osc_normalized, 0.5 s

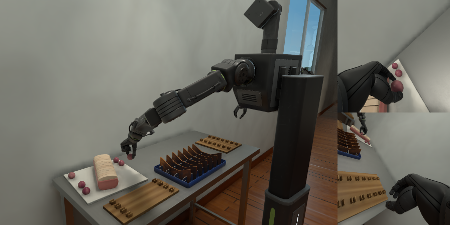R 437 -369 191, 18 19 -97, 68 68 26, 15, tips 13 26 105, 18 54 105, 4 53 105, -11 54 102, -24 55 91. L 464 470 98, 0 0 -100, -99 -17 0, 17, tips 12 -19 104, 13 -59 106, 5 -38 54, -8 -35 48, -18 -35 44. Base. Camera -502 958 572, 78 -59 -23, -60 -80 2

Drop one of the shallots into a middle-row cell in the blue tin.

[0.000, 0.000, 0.000, 0.000, 0.000, 0.000, 0.62, 0.000, 0.000, 0.000, 0.000, 0.000, 0.000, 0.000, 0.000, 0.000, 0.000, 0.000, 0.000, 0.000, 0.000, 0.000, -0.187, -0.606, 0.110, -0.006, -0.003, -0.114, 0.97, 0.000, 0.000, 0.000, 0.000, 0.000, 0.000, 0.000, 0.000, 0.000, 0.000, 0.000, 0.000, 0.000, 0.000, 0.000, 0.000, 0.000, 0.000]
